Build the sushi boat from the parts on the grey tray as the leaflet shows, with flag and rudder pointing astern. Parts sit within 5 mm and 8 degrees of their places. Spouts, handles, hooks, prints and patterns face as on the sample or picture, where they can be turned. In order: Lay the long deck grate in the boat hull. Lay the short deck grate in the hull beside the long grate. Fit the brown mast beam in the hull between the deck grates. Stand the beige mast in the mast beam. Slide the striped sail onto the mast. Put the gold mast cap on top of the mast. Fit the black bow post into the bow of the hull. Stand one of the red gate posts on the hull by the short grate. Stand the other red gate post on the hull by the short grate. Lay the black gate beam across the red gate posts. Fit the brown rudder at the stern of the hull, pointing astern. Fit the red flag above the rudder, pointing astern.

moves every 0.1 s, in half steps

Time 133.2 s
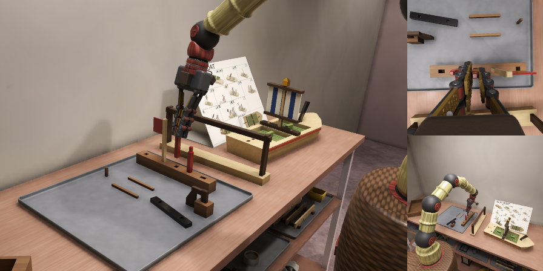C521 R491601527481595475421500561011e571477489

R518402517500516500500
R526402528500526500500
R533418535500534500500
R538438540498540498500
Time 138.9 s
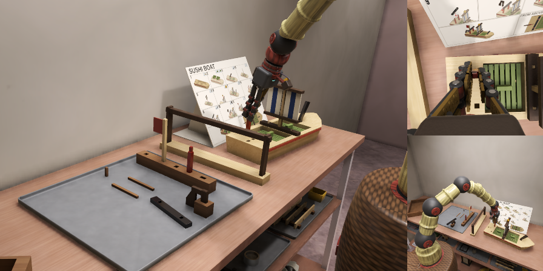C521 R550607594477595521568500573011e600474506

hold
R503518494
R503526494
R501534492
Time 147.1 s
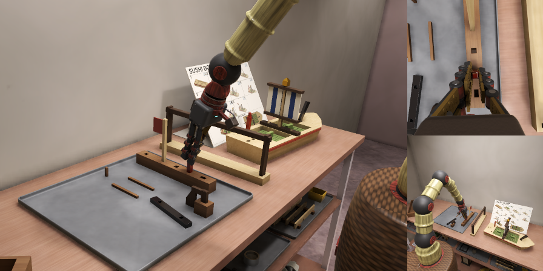C521 R501618519476595520563499578011e575470472

R502480500
R502464500
R502450500
R504452499
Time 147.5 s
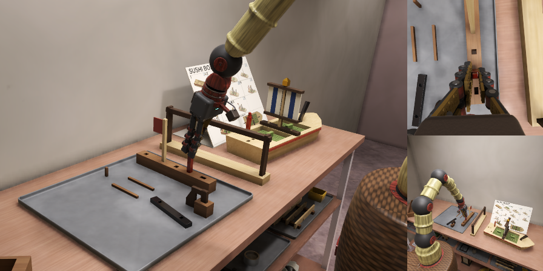C521 R501611519476595520563499578011e577467470

R502460500
R502472500
R502486500
R502492500
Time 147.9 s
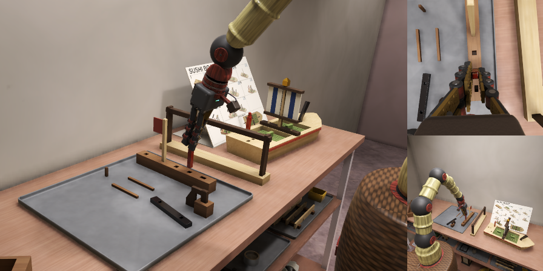C521 R501607519476595520563499578011e580464469

hold
hold
R504476501
R506452503
R513418510
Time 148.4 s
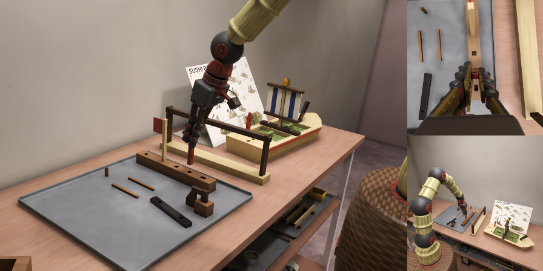C521 R501604519476595520563499578011e582462467

R523400520
R539394534500502500500
R553402549
R570424561500504500500
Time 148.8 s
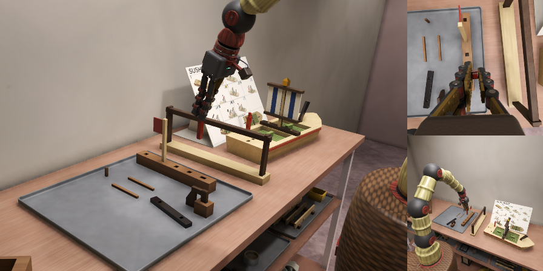C521 R508584524476595520563500578011e594454464

R578440572
R587462578500504498500
R589474582
R593490583500504498500
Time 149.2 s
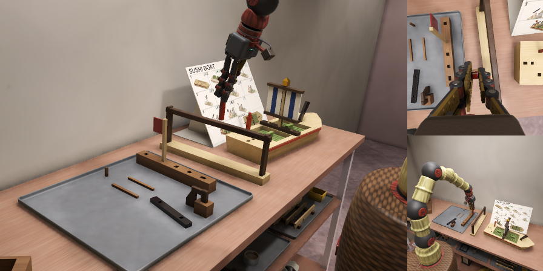C521 R523575539476595520564500576011e603450465

R593498581
R593504581502504498500
R593510581502504498500
R591518579502504498500
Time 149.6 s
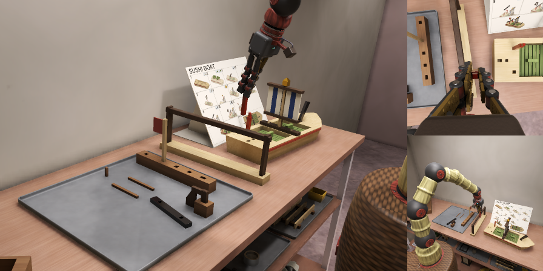C521 R541575556477595520566500575011e608451470

R589524578
R586532576502504500500
R582544571
R572558559502504498500
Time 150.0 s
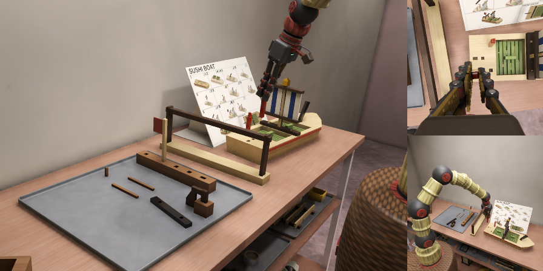C521 R558582571476595521567501574011e611455480

R556568547
R534566527
R518560513
R506546501
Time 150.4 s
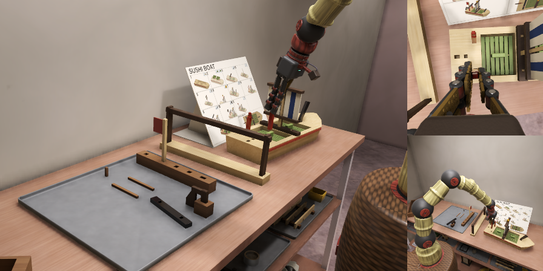C521 R566594579477595521568500573011e611461490

R502534498
R501522496
R500514498
R500506498
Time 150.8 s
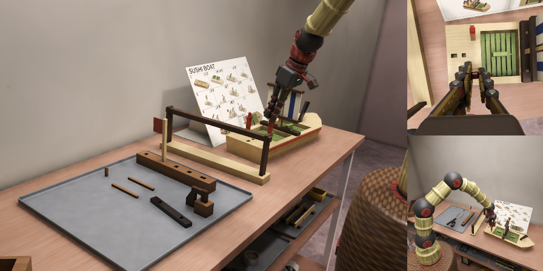C521 R567602579478595522568499573011e610463493

hold
hold
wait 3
R499494496
R499494494
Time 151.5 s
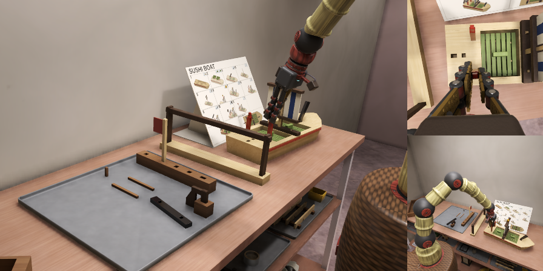C521 R567602579478595522568499573011e610464493

hold
hold
hold
R502502498
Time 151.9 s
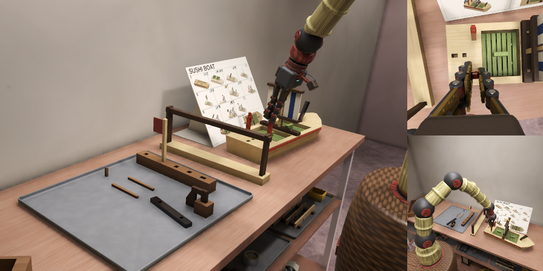C521 R566602578478595522568499573011e610463492

R502508498
R503510496
R501506496
R501502496
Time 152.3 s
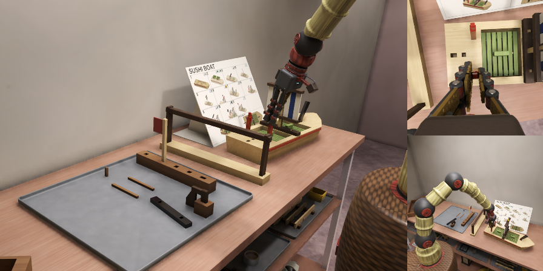C521 R566604578478595522568499573011e609464493

R501502496
R500504498
R500506498
R503508496
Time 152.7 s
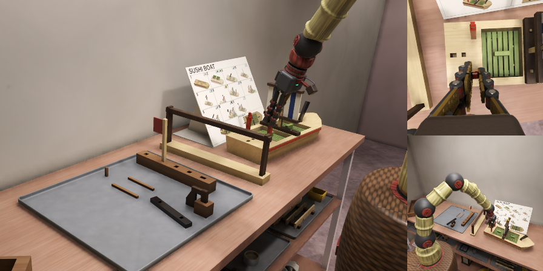C521 R566606578478595522568499573011e609465494

R503510496
R503514494
R501514494498500500500
hold
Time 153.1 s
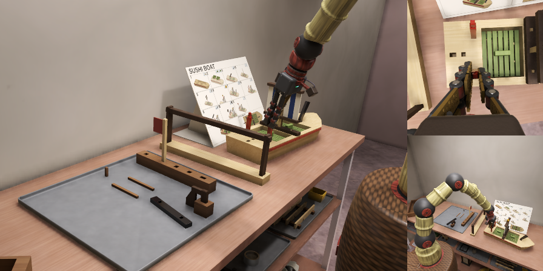C521 R566607578477595522568499573011e609466495

hold
hold
R503518494
R503528494
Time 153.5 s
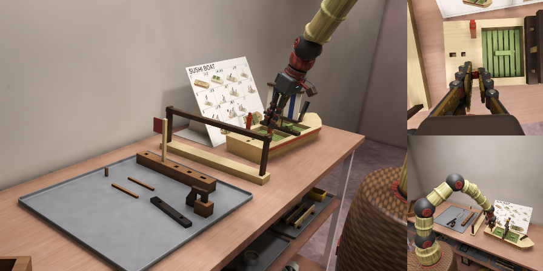C521 R566608578477595522568500573011e609466495

R503536494
R503536494498500498500
R503530492
R503526492
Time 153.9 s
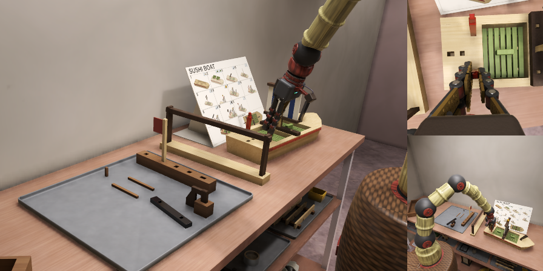C521 R566612578478595522568499573011e608469498

R503518492498500500500
hold
hold
R503508492
R501502494500500500500
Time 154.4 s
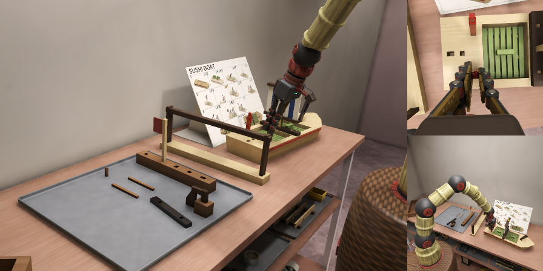C521 R566612578477595522568500573011e608469498

R501498496
R501496496
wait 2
R501494496500500500515
hold
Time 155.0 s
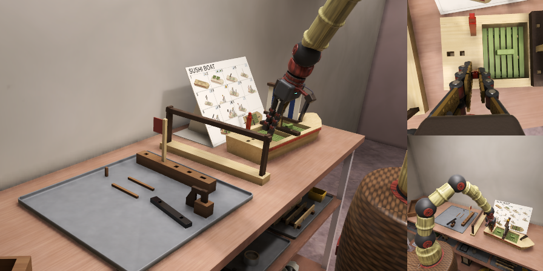C521 R566612578477595522568500573011e608469497

hold
hold
hold
hold
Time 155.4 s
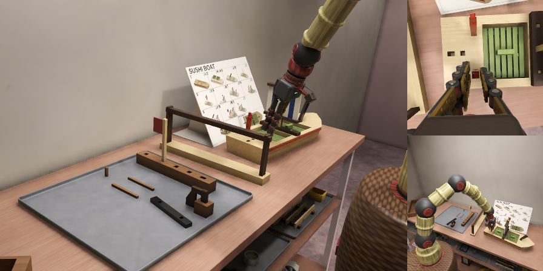C521 R566612578477595522568500573022e608468497

hold
hold
hold
hold
R502478498
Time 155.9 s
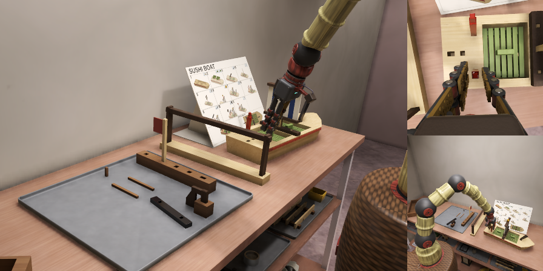C521 R566612578477595521568500573026e608468497

R502456498
R500428498
R499418492
R489420482
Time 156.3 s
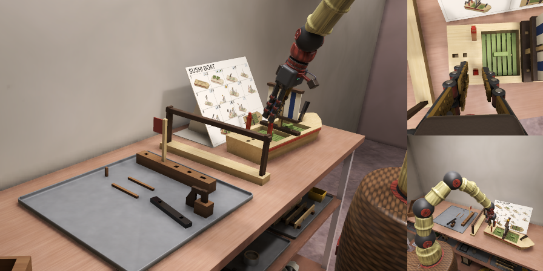C521 R566599578477595522568499573026e610463492

R477434466
R456448441
R441456420498500498500
R433464407495502495500
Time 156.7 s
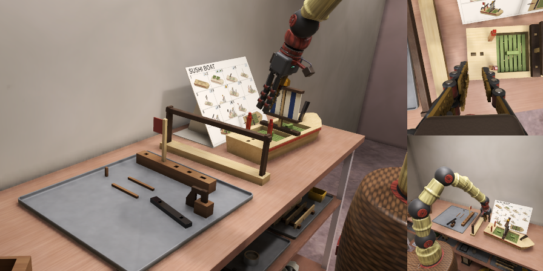C521 R557589566479595521568499573026e610456481

R431470405493502495503
R431478405493502495500
R432484403493502495500
R430484402493504495500
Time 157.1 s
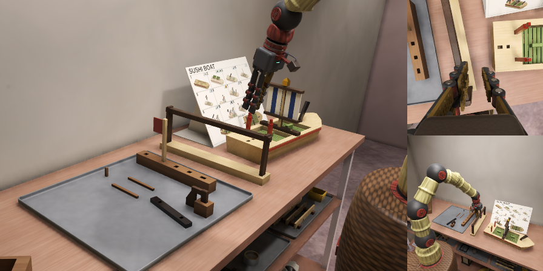C521 R543585547483597518570499572026e606452471

R430488400493504495505
R428490402493502495500
R428492402493502495500
R430492402490502497500
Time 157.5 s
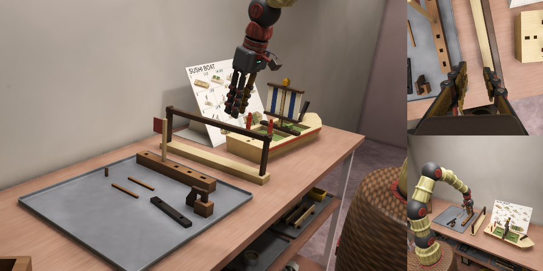C521 R529583528488598515572498570031e602451464

R430496402490502497500
R430500402490502497500
R429506404493504495503
R429512404493504495500
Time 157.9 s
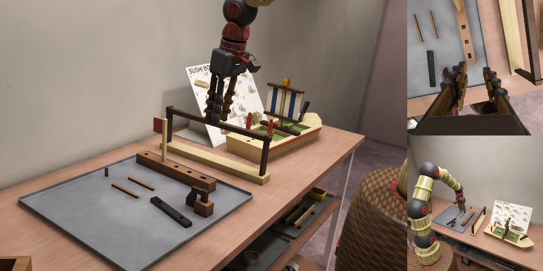C521 R515584508492599511573498568031e595452460

R431520405491502495505
R433530407490502497500
R437538412490502497500
R440552416492502497500
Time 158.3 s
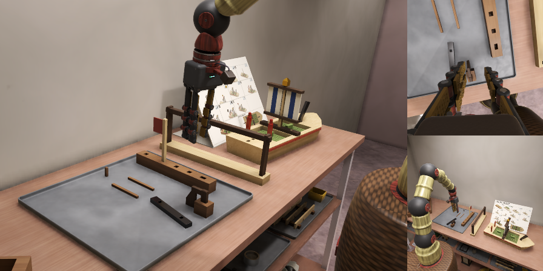C521 R503589492496600507574499567036e584456457

R445564423492502497500
R454582432490504497500
R462592446492504497500
R473598462494502499500
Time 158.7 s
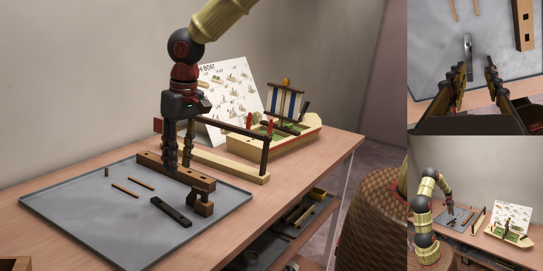C521 R492607477500600502576498565036e569465456

R482594473496500501500
R492578487
R499558496498500502500
R502536500
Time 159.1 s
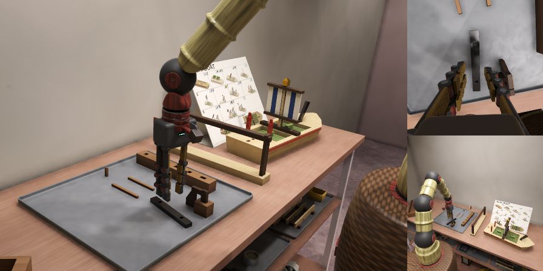C521 R490622474500600500576499565036e560474457

R502522500
R502510500
hold
R502496500
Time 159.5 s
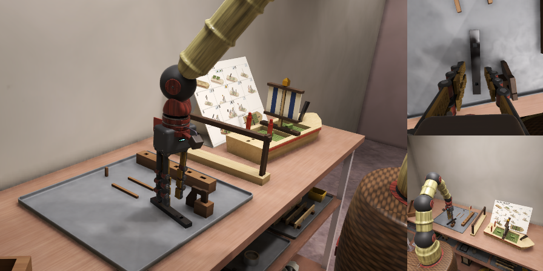C521 R490625474500600500576500565036e558476457

hold
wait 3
R503498505
hold
hold
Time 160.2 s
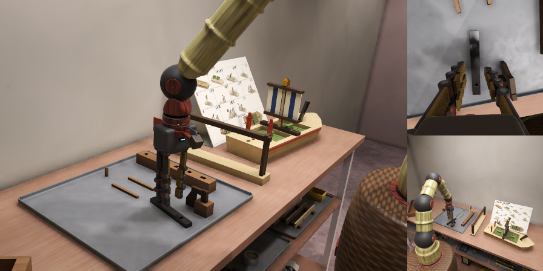C521 R490625475500600500576500565036e558476457

hold
R502512500500500498500
R502530500
R504540503
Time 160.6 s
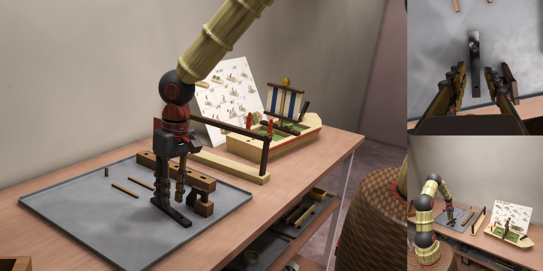C521 R490629475501600500576499565036e556478458

R504536503
R502524502
R504518499
hold
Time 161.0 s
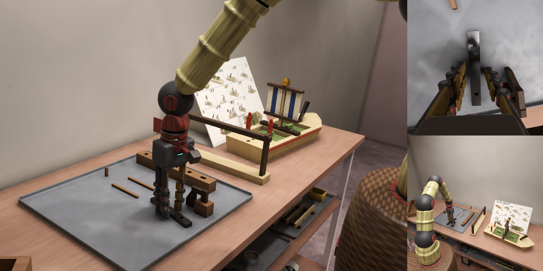C521 R490634475501600500576499565036e553482459

R504502501
hold
R502498500500500500464
hold
hold
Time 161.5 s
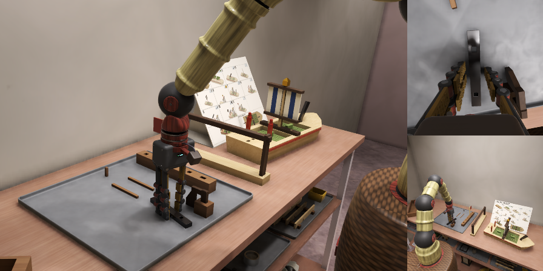C521 R490634475501600500576499565035e553483459

hold
R504496503
hold
hold
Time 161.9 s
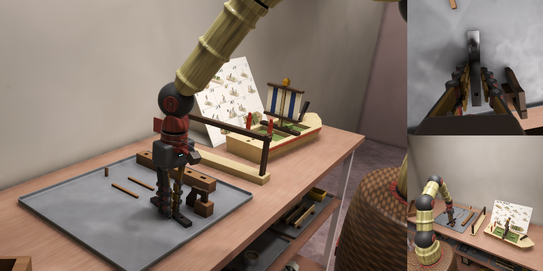C521 R490634475501600500576499565020e553483459

hold
hold
hold
hold
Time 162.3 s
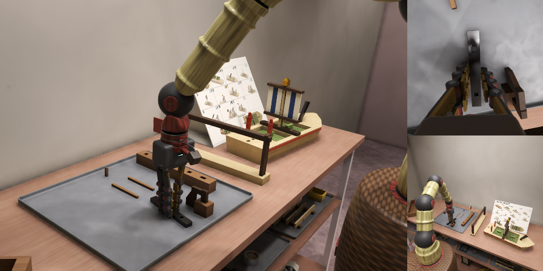C521 R490634475501600500576499565019e553483459

hold
R502486500
R502476500
R502468500
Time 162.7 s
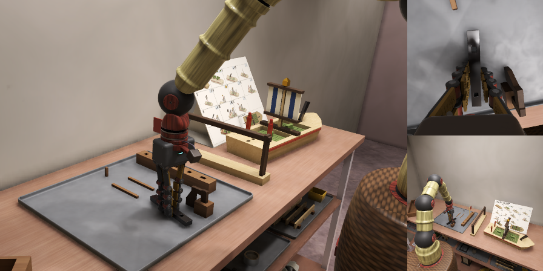C521 R490633475501600500576499565019e554481458

R504472501
R504476501
R502482500
hold
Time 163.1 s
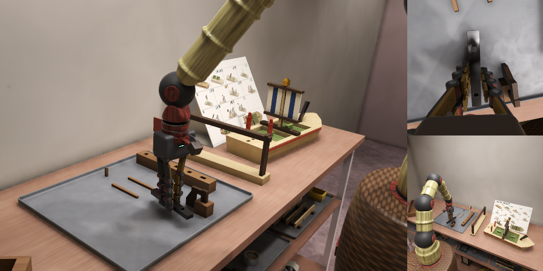C521 R490628475501600500576499565019e556479458

R502494500
hold
hold
R504476503
R505452505
